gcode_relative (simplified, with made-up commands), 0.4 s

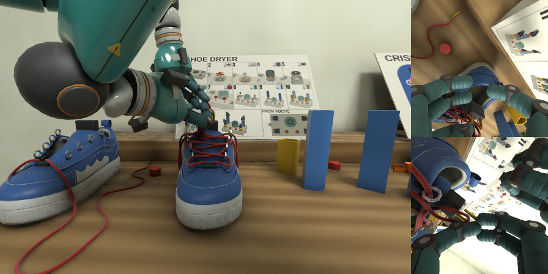R 561 1 161, 81 -58 -8, 44 51 74, 0, tips 0 -6 129, 12 5 131, -12 3 130. L 616 52 142, 3 -17 -98, 71 -69 14, 17, tips 0 18 130, 12 -17 131, -12 -17 131. Base. Head 0 10. Camera 188 0 159, 98 0 -17, 0 -100 0

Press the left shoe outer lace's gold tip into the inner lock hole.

T1 G91 G1 X0.0 Y0.0 Z-2.2 A0.0 B-0.2 C0.0 S0.0
T2 G91 G1 X0.0 Y0.0 Z0.0 A0.0 B0.0 C0.0 S17.6
